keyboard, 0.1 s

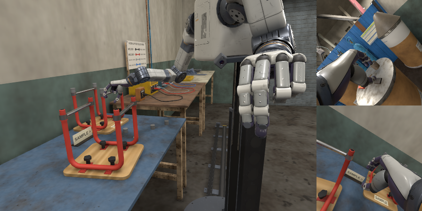R -275 218 1051, -47 88 -6, -86 -44 25, 46, tips 15 16 125, 24 77 126, 6 77 125, -10 40 66, -22 39 59. L 135 97 253, -19 82 -53, 51 55 66, 40, tips 15 -19 124, 23 -74 126, 6 -75 125, -10 -40 66, -21 -39 60. Base. Camera 1201, -1 25 97, 100 4 0

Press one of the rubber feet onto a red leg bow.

R> d4 f17 w16 e1 l2
